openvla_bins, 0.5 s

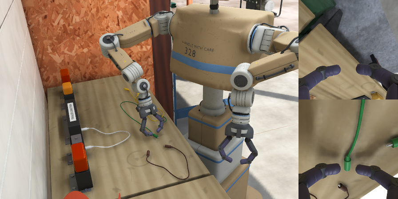R 28 161 1418, 28 94 19, 79 -34 51, 24, tips 0 -21 130, 0 20 130. L 298 220 1057, -4 98 20, 95 10 -30, 24, tips 0 21 130, 0 -20 131. Base. Camera 1631, -6 -88 -48

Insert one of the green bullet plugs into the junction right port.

129 136 132 128 128 128 34 128 133 128 128 125 129 128 128 128 128 128 128 49 128 128 128 128 128 128 128 128 128
